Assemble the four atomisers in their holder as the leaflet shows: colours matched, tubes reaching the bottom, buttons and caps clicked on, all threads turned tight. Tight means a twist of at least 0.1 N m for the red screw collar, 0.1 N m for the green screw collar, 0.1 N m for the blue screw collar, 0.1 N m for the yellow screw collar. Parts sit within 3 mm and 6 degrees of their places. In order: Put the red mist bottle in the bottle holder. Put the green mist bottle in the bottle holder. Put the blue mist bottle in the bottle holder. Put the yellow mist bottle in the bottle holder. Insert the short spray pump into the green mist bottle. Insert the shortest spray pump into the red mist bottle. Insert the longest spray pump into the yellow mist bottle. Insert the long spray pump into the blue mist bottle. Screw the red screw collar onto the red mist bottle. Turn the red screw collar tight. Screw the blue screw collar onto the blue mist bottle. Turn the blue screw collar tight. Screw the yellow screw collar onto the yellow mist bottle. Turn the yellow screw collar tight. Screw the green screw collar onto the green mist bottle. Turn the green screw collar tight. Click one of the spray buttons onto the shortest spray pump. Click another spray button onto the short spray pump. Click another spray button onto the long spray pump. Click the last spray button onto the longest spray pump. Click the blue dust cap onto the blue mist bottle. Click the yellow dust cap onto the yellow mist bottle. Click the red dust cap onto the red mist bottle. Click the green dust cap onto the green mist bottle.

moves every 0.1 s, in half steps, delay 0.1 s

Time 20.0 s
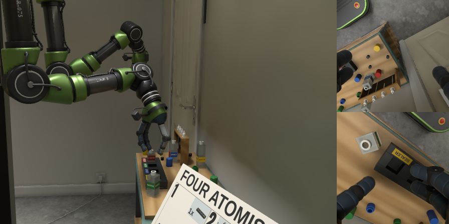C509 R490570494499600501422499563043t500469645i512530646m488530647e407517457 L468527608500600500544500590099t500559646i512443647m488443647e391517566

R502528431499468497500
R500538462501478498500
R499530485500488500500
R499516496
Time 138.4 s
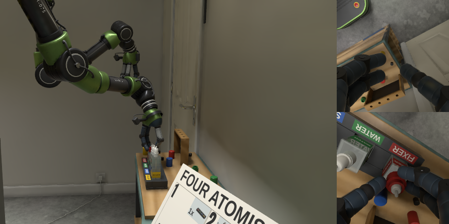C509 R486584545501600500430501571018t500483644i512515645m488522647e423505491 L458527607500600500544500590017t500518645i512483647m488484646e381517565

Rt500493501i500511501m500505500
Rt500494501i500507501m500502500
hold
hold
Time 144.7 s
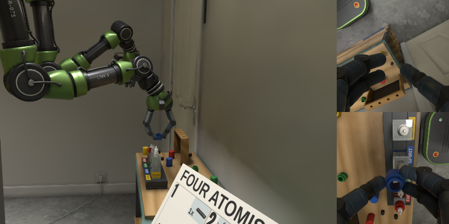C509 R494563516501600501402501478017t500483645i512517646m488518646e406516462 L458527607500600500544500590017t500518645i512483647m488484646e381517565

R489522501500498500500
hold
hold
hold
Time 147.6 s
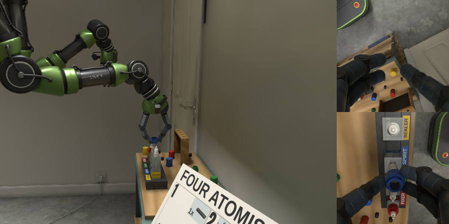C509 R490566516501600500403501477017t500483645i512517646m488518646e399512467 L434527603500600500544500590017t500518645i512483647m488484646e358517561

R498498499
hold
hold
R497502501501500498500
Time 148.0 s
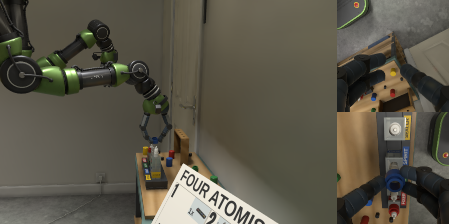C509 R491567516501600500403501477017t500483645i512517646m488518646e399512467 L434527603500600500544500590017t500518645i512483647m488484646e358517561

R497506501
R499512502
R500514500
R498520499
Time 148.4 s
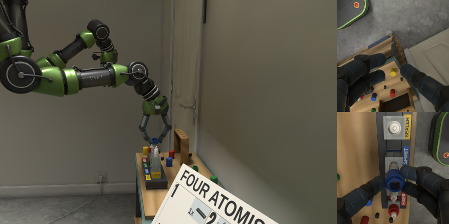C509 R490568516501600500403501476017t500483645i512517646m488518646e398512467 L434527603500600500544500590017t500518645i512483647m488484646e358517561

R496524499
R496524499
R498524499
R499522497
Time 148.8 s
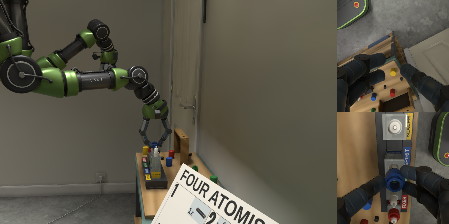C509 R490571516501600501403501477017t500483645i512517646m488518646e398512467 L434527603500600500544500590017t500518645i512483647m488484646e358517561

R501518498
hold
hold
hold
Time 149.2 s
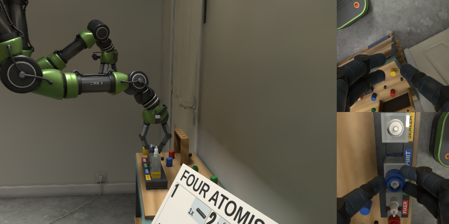C509 R491575516501600500403501477017t500483645i512517646m488518646e399511467 L434527603500600500544500590017t500518645i512483647m488484646e358517561

hold
Rt500506498i500494498m500494498
Rt500509497i500492497m500492497
R498500499501508498500
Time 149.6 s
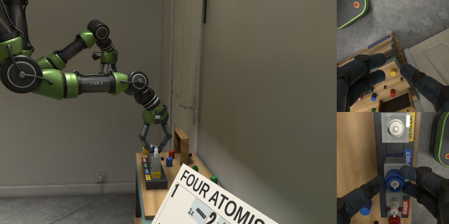C509 R491575516501600501403501477017t500483645i512517646m488517646e399511467 L434527603500600500544500590017t500518645i512483647m488484646e358517561

R498500499501524498500
R498502499500536500500i500493498
R499500497500544500500
R499502497500546500500
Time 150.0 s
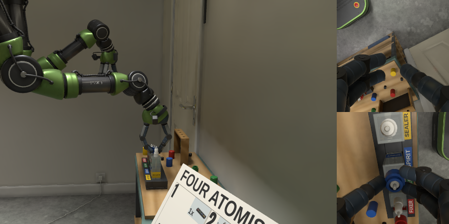C509 R491575516502600501401502487016t500483645i512516646m488517646e399511468 L434527603500600500544500590017t500518645i512483647m488484646e358517561

R498500499501546498500
R498500499500560500500
R497500497502584501500
R497500497502606501500
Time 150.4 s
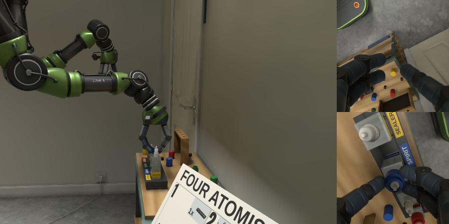C509 R490576516502600501403502522016t500483645i512516646m488517646e401510471 L434527603500600500544500590017t500518645i512483647m488484646e358517561

R499500497502618501500
R499500497502622501500
R498500499500622500500
R496500499500622500500
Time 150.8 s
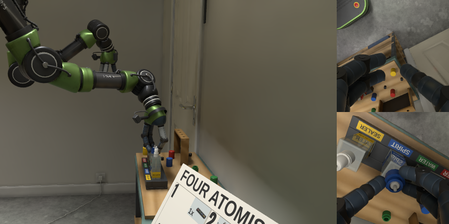C509 R490576516502600502439500579016t500483645i512516646m488517646e408505478 L434527603500600500544500590017t500518645i512483647m488484646e358517561

R496500499502622501500
R497500497501622503500
R497500497503622503500
R497500497503622503500
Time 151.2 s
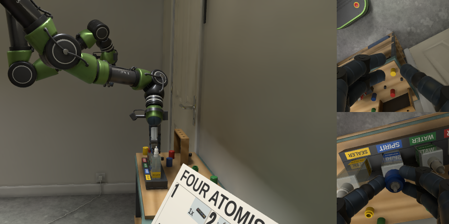C509 R490576516503600501507499600016t500483645i512516646m488517646e420496485 L434527603500600500544500590017t500518645i512483647m488484646e358517561

R495500496503622503500
R494500498503622503500
R494500498503624503500
R494500498504624501500
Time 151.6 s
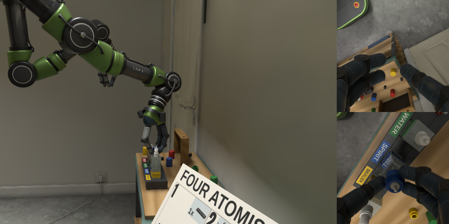C509 R490576516503600500571498570016t500483645i512516646m488517646e433484488 L434527603500600500544500590017t500518645i512483647m488484646e357517561

R494500498506624502500
R496500499506624502500
R496500499506622502500
R496500499506622500500
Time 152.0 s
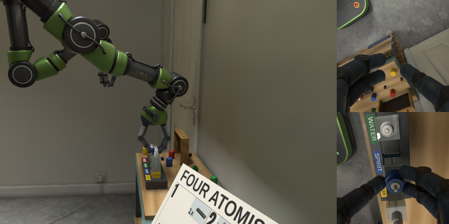C509 R490576516502600499600498504016t500483645i512516646m488517646e435484483 L434527603500600500544500590017t500518645i512483647m488484646e357517561

R498500499506622500500
R497500501506624500500
R497500501506624500500
R497500501506624500500
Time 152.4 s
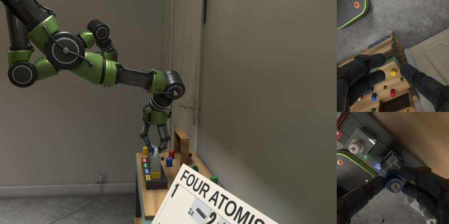C509 R490576516502600499577498437016t500483645i512516646m488517646e427495474 L434527603500600500544500590017t500518645i512483647m488484646e357517561

R498500499505624497500
R500500500505624497500
R500500500505624497500
R500500500505622497500
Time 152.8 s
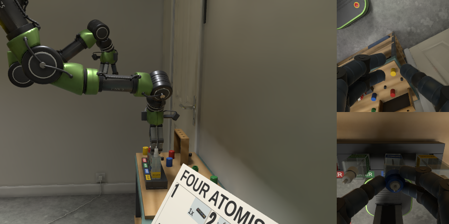C509 R490576516501600499524498403016t500483645i512516646m488517646e414505468 L434527603500600500544500590017t500518645i512483647m488484646e358517561

R500500500505622497500
R501500498505622497500
R500500500503620497500
R500500500504600495500
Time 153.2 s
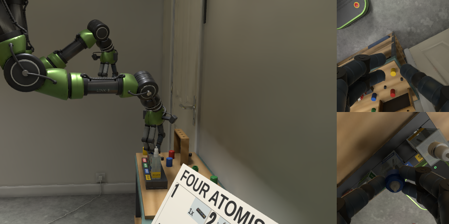C509 R490576516500600499453500412016t500483645i512516646m488517646e403510465 L434527603500600500544500590017t500518645i512483647m488484646e358517561

R499498502504562495500
hold
R500500500501510498500
hold
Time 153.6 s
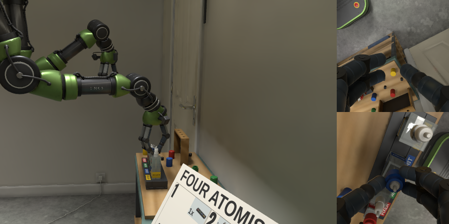C509 R490576517502600501419502441016t500483645i512516646m488517646e399512465 L434527603500600500544500590017t500518645i512483647m488484646e358517561

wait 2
Rt500507498i500494498m500494499
Rt500503499i500498499m500498499
Rt500499500i500501500m500501500
Rt500498500i500502500m500502500
Rt500497500i500503500m500503500
Ri500502500m500502500
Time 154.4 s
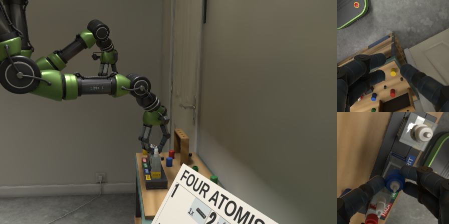C509 R491576517502600500419502442019t500482645i512518646m488519646e399512466 L434527603500600500544500590017t500518645i512483647m488484646e358517561

R498498499500496500500
R497498497500464500500m500499500
R497498497498426499500
R497498497498396499500
R498498499498378499500t500499500i500501500m500501500
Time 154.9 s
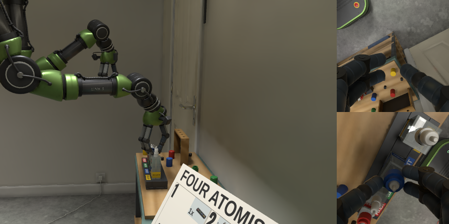C509 R490576516502600500431501428023t500479645i512519646m488520646e400511465 L434527603500600500544500590017t500518645i512483647m488484646e358517561

R500498500500370500500
R499498502500366500500i500501500
R497498501500364500500
R498498499500364500500i500501500
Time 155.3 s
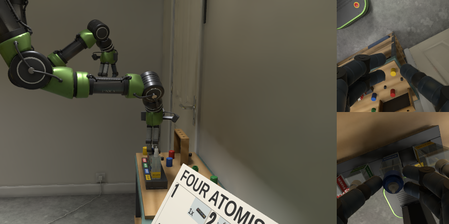C509 R490577516502600499488500401024t500479645i512520646m488520646e409508466 L434527603500600500544500590017t500518645i512483647m488484646e358517561

R496496499497366501500t500499500
R496496499497366501500m500501501
R496496499497366501500
R497496497496366501500
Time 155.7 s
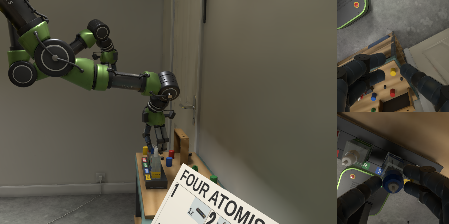C509 R490577516503600501570498429026t500478645i512521646m488521646e423499472 L434527603500600500544500590017t500518645i512483647m488484646e357517561

R497496497496366501500
R495496496496364501500
R495496496496364501500
R495496496494364500500
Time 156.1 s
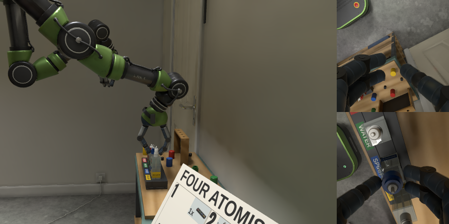C509 R490577516503600502600497501027t500478645i512521646m488522647e434486481 L434527603500600500544500590017t500518645i512483647m488484646e357517561

R496496494494366500500
R497496495494366498500
R497496495494366498500
R497496495495364496500
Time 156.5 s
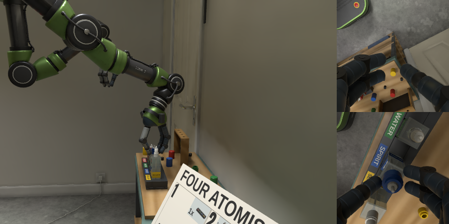C509 R490577516502600502569498573027t500478645i512521646m488522647e434483488 L434527603500600500544500590017t500518645i512483647m488484646e357517561

R497496495495364496500
R499498496495364496500
R499498497497366497500
R501498498497366497500
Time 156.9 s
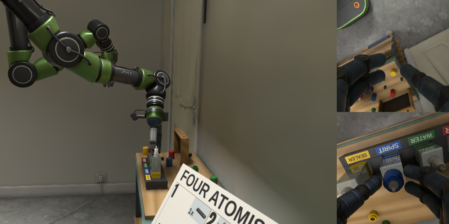C509 R490576516501600501495499600027t500478645i512521646m488522647e420496485 L434527603500600500544500590017t500518645i512483647m488484646e357517561

R501498498497366497500
R501498498497364497500
R499498497497364495500
R499498497499364496500
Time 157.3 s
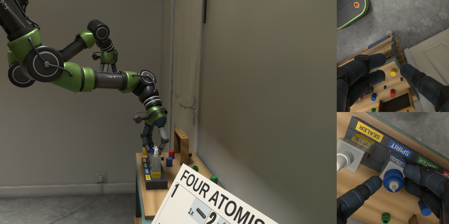C509 R490576516500600501432500573027t500478645i512521646m488522647e408506477 L434527603500600500544500590017t500518645i512483647m488484646e358517561

R500498500499368496500
R502498501499376496500
R502496501501394496500
R503496499503434497500
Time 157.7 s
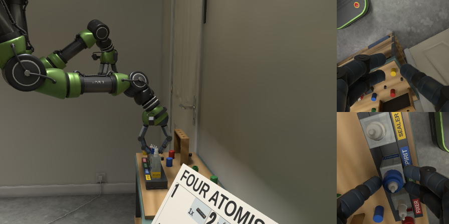C509 R490577516500600499400500502027t500478645i512521646m488522647e400511469 L434527603500600500544500590017t500518645i512483647m488484646e358517561

R503498499503468497500
R500498500
hold
hold
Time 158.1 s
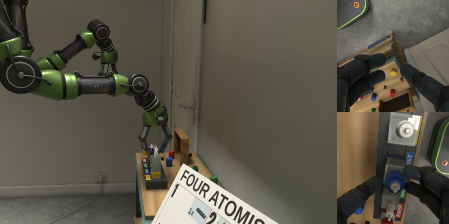C509 R491576516502600500407502464027t500478645i512521646m488522647e399512467 L434527603500600500544500590017t500518645i512483647m488484646e358517561

Rt500501501i500498501m500497500
Rt500504501i500496501m500495500
Ri500495500m500495500
Rt500501500i500498500m500499500
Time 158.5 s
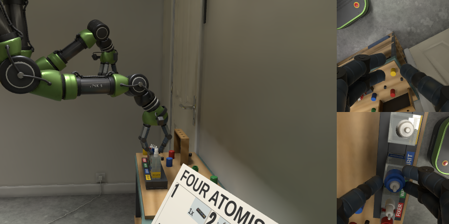C509 R491576516502600501407502464022t500480646i512519647m488519647e398512466 L434527603500600500544500590017t500518645i512483647m488484646e358517561

Rt500505498i500496499m500496499
Rt500509497i500493498m500493498
R498500499500502500500t500511496i500491497m500491497
R497500497500532500500
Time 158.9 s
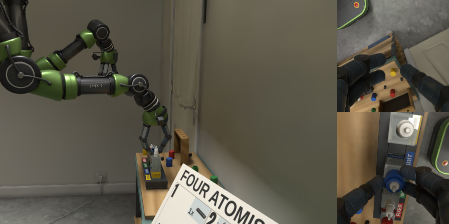C509 R491576516502600501407502464018t500482645i512517647m488517647e398512466 L434527603500600500544500590017t500518645i512483647m488484646e358517561

R497498497502572501500m500491497
R497498497502604501500
R499498497502618501500
R500498500501624498500
